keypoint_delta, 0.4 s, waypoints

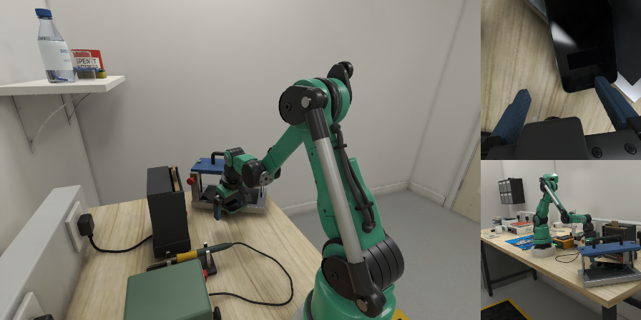R -31 372 552, -10 96 27, 72 -11 68, 76. Camera 1184, 0 38 92, 100 0 0

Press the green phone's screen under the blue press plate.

R450506475522507484527503478
